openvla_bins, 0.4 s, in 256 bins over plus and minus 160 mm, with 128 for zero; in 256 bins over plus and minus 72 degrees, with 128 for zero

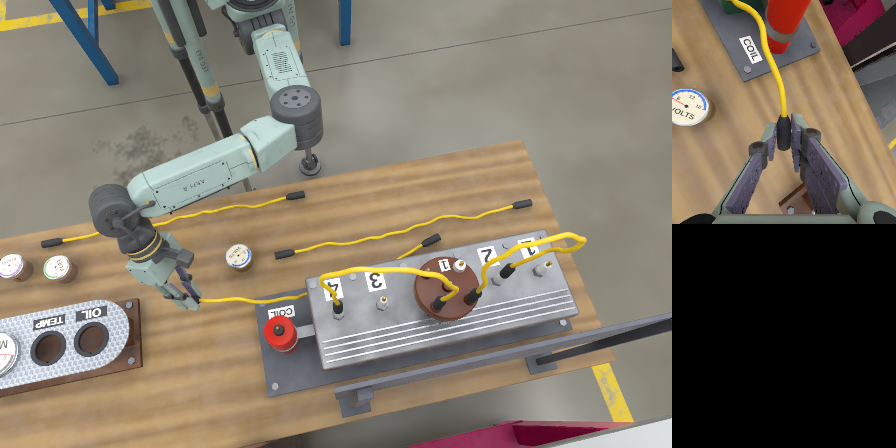R -290 144 924, 29 68 68, -29 74 -61, 17. Base. Camera 1022, -1 -38 -92

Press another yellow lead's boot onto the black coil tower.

176 125 98 109 168 138 0 128 128 128
